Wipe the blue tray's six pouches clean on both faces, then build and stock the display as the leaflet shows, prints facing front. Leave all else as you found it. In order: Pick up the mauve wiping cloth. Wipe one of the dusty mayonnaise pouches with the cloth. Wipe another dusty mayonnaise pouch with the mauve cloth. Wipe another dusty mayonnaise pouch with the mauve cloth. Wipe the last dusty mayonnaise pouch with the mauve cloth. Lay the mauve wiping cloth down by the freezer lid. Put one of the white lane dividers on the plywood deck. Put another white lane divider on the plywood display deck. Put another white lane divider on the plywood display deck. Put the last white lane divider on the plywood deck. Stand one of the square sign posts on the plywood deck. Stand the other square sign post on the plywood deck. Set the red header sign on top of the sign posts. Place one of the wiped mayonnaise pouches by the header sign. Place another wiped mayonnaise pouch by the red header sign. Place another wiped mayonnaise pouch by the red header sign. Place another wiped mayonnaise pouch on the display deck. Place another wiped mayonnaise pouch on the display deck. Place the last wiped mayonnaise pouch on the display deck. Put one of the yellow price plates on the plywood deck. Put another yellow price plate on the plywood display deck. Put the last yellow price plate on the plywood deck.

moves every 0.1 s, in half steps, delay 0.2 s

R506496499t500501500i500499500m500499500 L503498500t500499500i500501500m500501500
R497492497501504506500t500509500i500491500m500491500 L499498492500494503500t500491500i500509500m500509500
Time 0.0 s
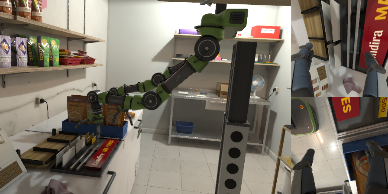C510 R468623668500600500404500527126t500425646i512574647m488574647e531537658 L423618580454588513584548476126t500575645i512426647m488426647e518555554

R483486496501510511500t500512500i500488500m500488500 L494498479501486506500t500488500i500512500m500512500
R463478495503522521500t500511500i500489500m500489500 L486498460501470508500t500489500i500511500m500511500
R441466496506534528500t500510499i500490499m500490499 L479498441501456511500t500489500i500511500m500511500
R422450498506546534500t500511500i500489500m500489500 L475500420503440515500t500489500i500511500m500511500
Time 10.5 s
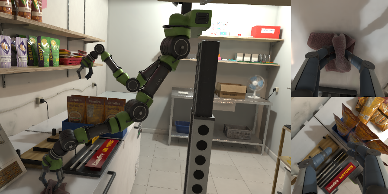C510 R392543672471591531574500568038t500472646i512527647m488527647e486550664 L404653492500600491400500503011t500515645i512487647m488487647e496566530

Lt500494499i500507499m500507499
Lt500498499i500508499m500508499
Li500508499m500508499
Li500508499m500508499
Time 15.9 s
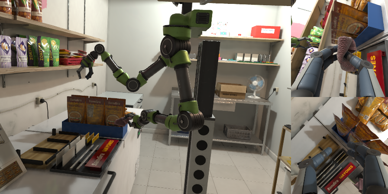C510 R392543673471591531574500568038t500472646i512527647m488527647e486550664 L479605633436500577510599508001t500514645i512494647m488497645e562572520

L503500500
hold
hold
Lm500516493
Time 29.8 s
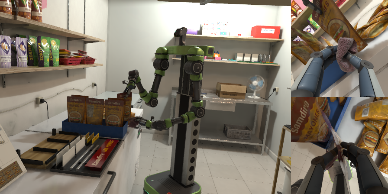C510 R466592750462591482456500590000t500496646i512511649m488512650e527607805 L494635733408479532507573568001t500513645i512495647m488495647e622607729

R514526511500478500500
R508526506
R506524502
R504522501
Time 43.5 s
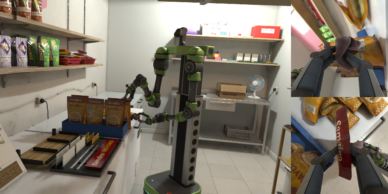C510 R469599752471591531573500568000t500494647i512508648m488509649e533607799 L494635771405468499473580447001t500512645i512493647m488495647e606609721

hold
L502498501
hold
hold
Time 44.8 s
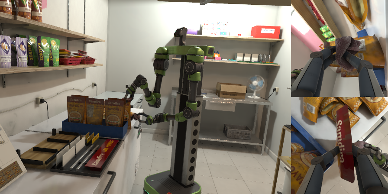C510 R469599752471591531573500568000t500495647i512509648m488508648e533607799 L494635771405467499473580446001t500512645i512493647m488495647e606609721

hold
hold
hold
hold
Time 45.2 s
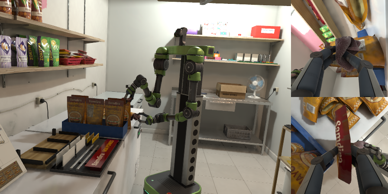C510 R469599752472591531573500568000t500492648i512506647m488505645e533607799 L494635771405467499473580446001t500512645i512493647m488495647e606609721

Rm500490498
hold
Ri500488494
hold
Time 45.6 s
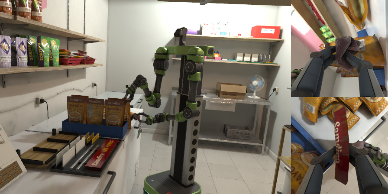C510 R469600752471591531573500568000t500490649i512503646m488502643e533607800 L494635771405467499473580446001t500512645i512493647m488495647e606609721

Rm500491498
hold
hold
hold
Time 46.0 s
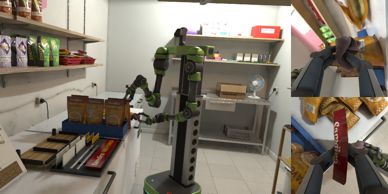C510 R469600752471591531573500568000t500489649i512501645m488499641e533607800 L494635771405467499473580446001t500512645i512493647m488495647e606609721

hold
hold
hold
Rt500528485
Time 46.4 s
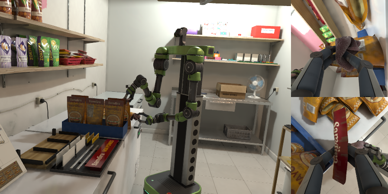C510 R469600752471591531573500568000t500489650i512501645m488499641e533607800 L494635771405467499473580446001t500512645i512493647m488495647e606609721

hold
hold
hold
hold
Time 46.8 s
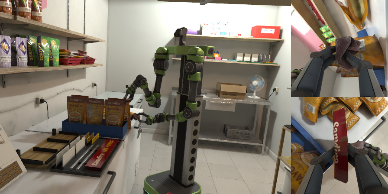C510 R469599752471591531573500568000t500489649i512502645m488500642e533607800 L494635771405467499473580446001t500512645i512493647m488495647e606609721

hold
hold
hold
hold
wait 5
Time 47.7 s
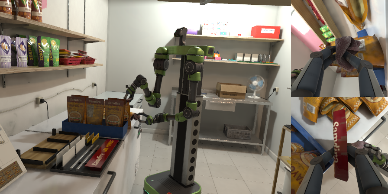C510 R469599752472591531573500568000t500489649i512502646m488500642e533607799 L494635771405467499473580446001t500512645i512493647m488495647e606609721

hold
hold
L498500499
R502494501 L484508494500498500500
R502492501 L465518489
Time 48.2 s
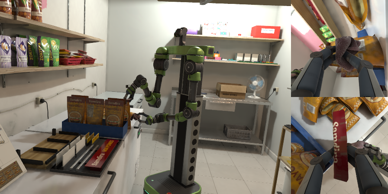C510 R469600752471591531573500568000t500489649i512502646m488500641e533607800 L494635771405467500473580446001t500512645i512493647m488495647e606609721

L442530483500496500500
L427536476
L431528467
L445516460
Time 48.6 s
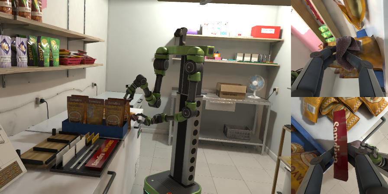C510 R469599752471591531573500568000t500489649i512502646m488500642e533607799 L488639769406467498473580446001t500512645i512493647m488495647e601609726

L463502457
L476490457
L489460460500502500500
L495424465500504500500
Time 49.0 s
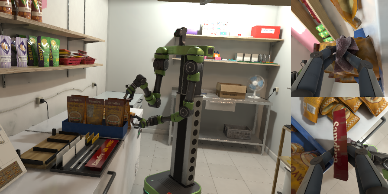C510 R468599752472591531573500568000t500489649i512503646m488501643e533607799 L478641763406467498474580446001t500512645i512493647m488495647e599608727

L492388475
L485372487499500502500
L476394507499496502500
L472438518499492502500
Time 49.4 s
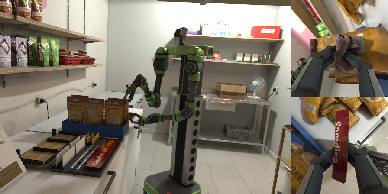C510 R469599752471591531573500568000t500489649i512503646m488501643e533607799 L476629757405468499473580447001t500512645i512493647m488495647e605609723

L476508527
L484568526500494500500
L496612517
Ri500493498 L509630505500500500500
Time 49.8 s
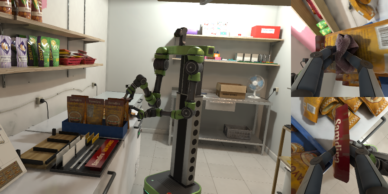C510 R468599752472591531573500568000t500487650i512499643m488499643e533607799 L472624760406467496475580446001t500512645i512493647m488495647e600609726

L520606488500504500500
L527560480500506500500
L526490475498506499500
L520430475
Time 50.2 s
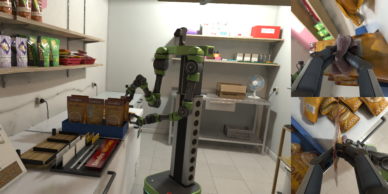C510 R468599752472591531573500568000t500487650i512498643m488500643e533607799 L473640760406467497474580446001t500512645i512493647m488494647e597608728

L506382484
L492366494500500500500
L481394508502496501500
L475442518500494500500
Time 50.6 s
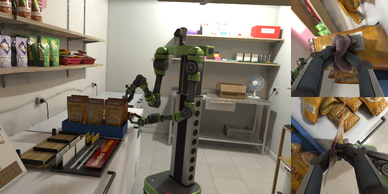C510 R469599752472591531573500568000t500487650i512497642m488498642e533607799 L476629757405468499473580446001t500512645i512493647m488495647e604609723

L477512525500494500500
L485572524499494502500
L497616516
L509632505500500500500
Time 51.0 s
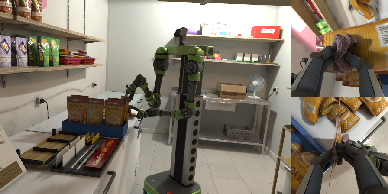C510 R468599752472591531573500568000t500488650i512498643m488501644e533607799 L472623760406468496475580446001t500512645i512493647m488495647e600609726

L520606491500504500500
L527560480501506498500
L526492475498508499500
L520432475
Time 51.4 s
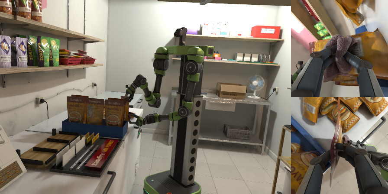C510 R468599752472591531573500568000t500488650i512499643m488502645e533607799 L473640760406467496474580446001t500512645i512493647m488495647e596608728

Rm500489495 L506384484
L492368494500500500500
L481394508502496501500
L475442518500494500500
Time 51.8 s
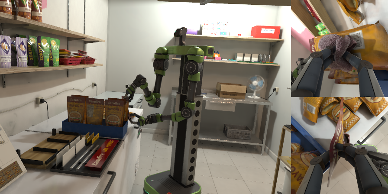C510 R469599752472591531573500568000t500488650i512498643m488502645e533607799 L475629756405468499473580446001t500512645i512493647m488495647e604609723

L478512523499492502500
L485572524
L497616516
L509632505500500500500
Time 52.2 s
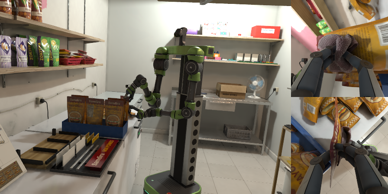C510 R468599752472591531573500568000t500488650i512498642m488503645e533607799 L472621759405468496475580446001t500512645i512493647m488495647e600609726

L520606491500504500500
L527560480500506500500
L525492476500508500500
L519432477
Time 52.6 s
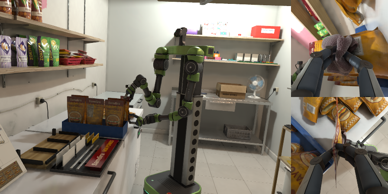C510 R468599752472591531573500568000t500488650i512498642m488502645e533607799 L473640759406467496474580446001t500512645i512493647m488495647e596608728

L506386484
L492368494500500500500
L482394506500496500500
L476440517500494500500
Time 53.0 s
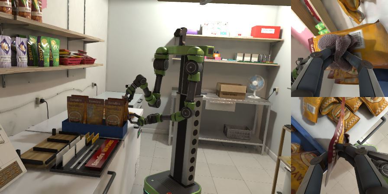C510 R469599752472591531573500568000t500488650i512498643m488502645e533607799 L475629756405467499473580447001t500512645i512493647m488495647e604609723

L478512523499494502500
L485572524499494502500
L497616516
L509632505500500500500
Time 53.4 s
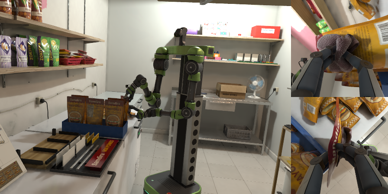C510 R468599752472591531573500568000t500488650i512498643m488502645e533607799 L471621758406467496474580446001t500512645i512493647m488495647e600609726

L520606491498504499500
L525560482498506499500
L523492478498508499500
L518432478
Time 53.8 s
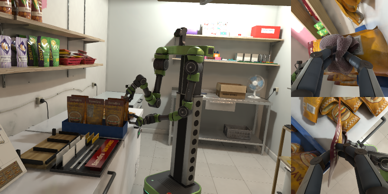C510 R468599752472591531573500568000t500488650i512498643m488501645e533607799 L472640759406467496474580446001t500512645i512493647m488495647e596608728

L504384485
L492368494500500500500
L481394505502496501500
L476440517500494500500
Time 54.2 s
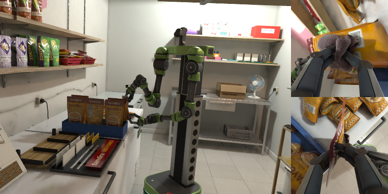C510 R469599752472591531573500568000t500488650i512498643m488502645e533607799 L474626755405468499473580446001t500512645i512493647m488495647e604609723

L478510523499494502500
L485570524499494502500
L497616516
L509632505499500502500
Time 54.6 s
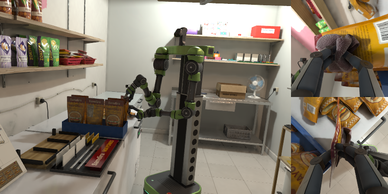C510 R468599752472591531573500568000t500488650i512498643m488502645e533607799 L471623758405468496475580446001t500512645i512493647m488495647e600609726

L517604496500504500500
L521564494
L532524508
L547500528
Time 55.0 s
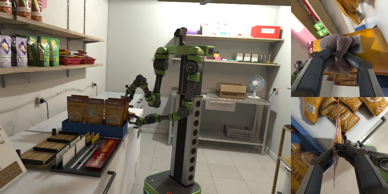C510 R468599752472591531573500568000t500488650i512498643m488502645e533607799 L472640759406467496474580446001t500512645i512493647m488495647e596608728

L568480538502496491500
L584468530504492480500
L593464504507484467500
L590466479509480458500
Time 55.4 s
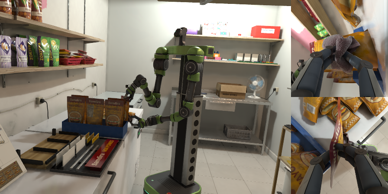C510 R468599752472591531573500568000t500488650i512498642m488502645e533607799 L480640762405470495477581446001t500512645i512493647m488495647e601609725

L587468460511476452500
L582470454511476449500
L571474460510478456500
L557480469508482465500
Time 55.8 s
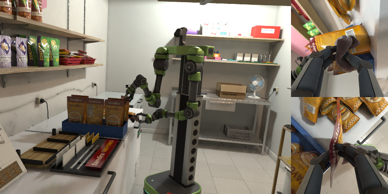C510 R469599752472591531573500568000t500488650i512498642m488502645e533607799 L494635759402494483503586450001t500512645i512494647m488495647e610608717

L537488481
L519494490500494490500
hold
hold
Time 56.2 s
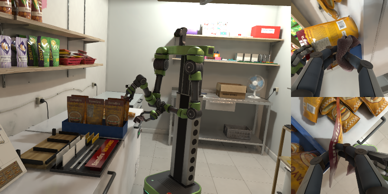C510 R469599752472591531573500568000t500488650i512498643m488503646e533607799 L503632753404513475524586455001t500513645i512494647m488495647e613608714

L502498501
hold
hold
hold
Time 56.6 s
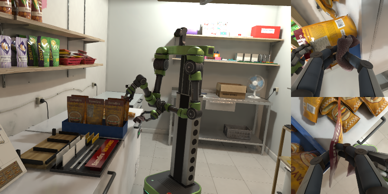C510 R468599752472591531573500568000t500488650i512498643m488503646e533607799 L503632753404514474525586454001t500513645i512494647m488495646e613608714

hold
hold
hold
hold
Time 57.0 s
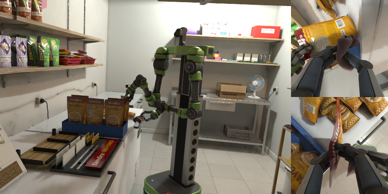C510 R469599752472591531573500568000t500488650i512498642m488503646e533607799 L503632753404514474525586454001t500513645i512494647m488495646e613608714

hold
hold
hold
hold
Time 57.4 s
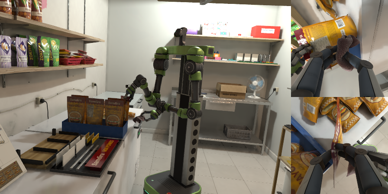C510 R469599752472591531573500568000t500488650i512498642m488503646e533607799 L503632753404514474525586454001t500513645i512494647m488495646e613608714

hold
hold
hold
hold
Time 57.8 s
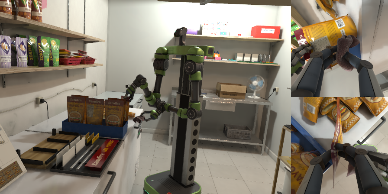C510 R469599752472591531573500568000t500488650i512498643m488502646e533607799 L503632753404514474525586454001t500513645i512494647m488495646e613608714

hold
hold
hold
hold
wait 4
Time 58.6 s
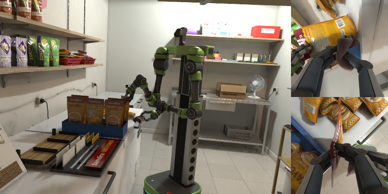C510 R469599752472591531573500568000t500489650i512498643m488502645e533607799 L503632753404514474525586454001t500513645i512494647m488495646e613608714

hold
hold
hold
hold
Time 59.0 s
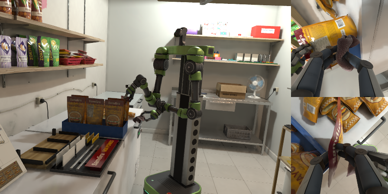C510 R469599752472591531573500568000t500488650i512498643m488502645e533607799 L503632753404514474525586454001t500513645i512494647m488495646e613608714

hold
hold
hold
hold
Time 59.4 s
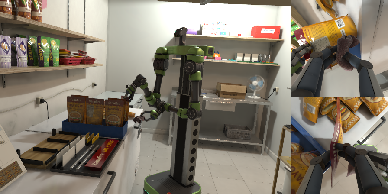C510 R469599752472591531573500568000t500488650i512498643m488502645e533607799 L503632753404514474525586454001t500513645i512494647m488495646e613608714

hold
hold
hold
hold
